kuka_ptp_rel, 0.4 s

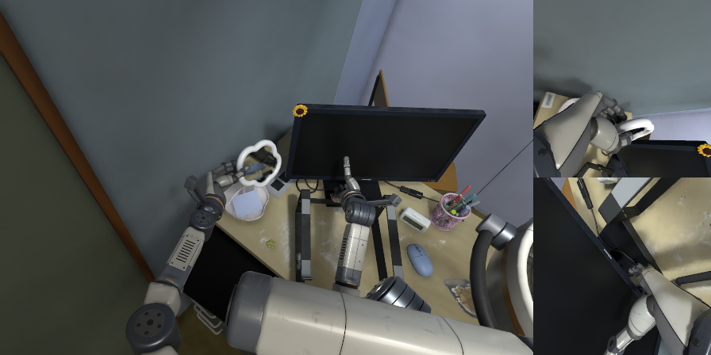R joints 7 -1 54 111 6 -58 151, 382 -546 194, 82 -57 5, -9 -22 -97, 96, tips 15 -36 106, 21 130 107, 4 131 108, -13 131 104, -31 125 83. L joints 74 -9 -99 47 162 -1 32, 551 -276 277, -5 -100 0, -89 5 45, 23, tips 16 -26 124, 20 -63 123, 4 -65 125, -12 -68 122, -27 -68 110. Torso joints 611. Camera 117 101 1038, 39 -43 -81, -68 -73 6

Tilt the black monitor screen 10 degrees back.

R: PTP_REL {A1 1.25, A2 0.97, A3 0.44, A4 -10.64, A5 2.73, A6 11.41, A7 -1.53}
L: PTP_REL {A1 -1.25, A2 2.28, A3 2.58, A4 3.30, A5 -3.06, A6 1.97, A7 -2.78}
L: GRIP(46.4)
L: SET_thumb({thumb_x 0.0, thumb_y 4.1, thumb_z 0.3})
L: SET_index({index_x 1.0, index_y -6.5, index_z 0.9})
L: SET_middle({middle_x 0.0, middle_y -5.9, middle_z 0.0})
L: SET_ring({ring_x 0.0, ring_y -5.5, ring_z 0.0})
L: SET_little({little_x 0.0, little_y -7.1, little_z 0.3})
